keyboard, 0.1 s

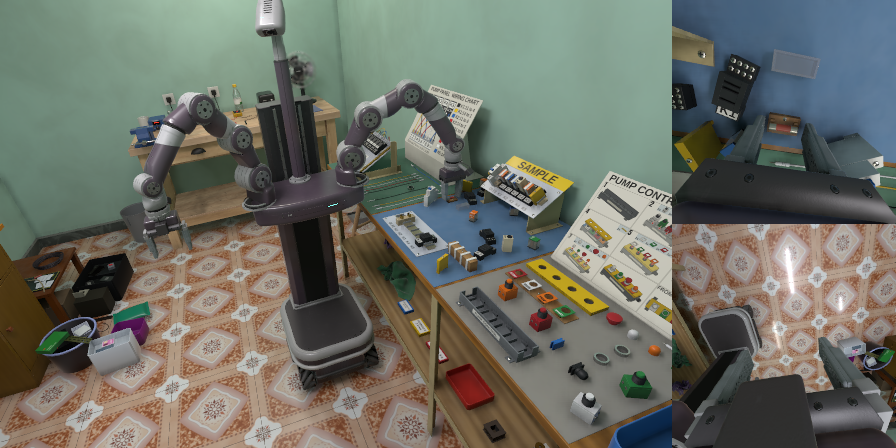R -589 635 1012, 0 100 0, -95 0 -32, 94. L 405 752 1429, 0 100 -1, -95 0 -30, 52. Base. Camera 776, -5 51 86, 99 10 0

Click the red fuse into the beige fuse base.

L> x40
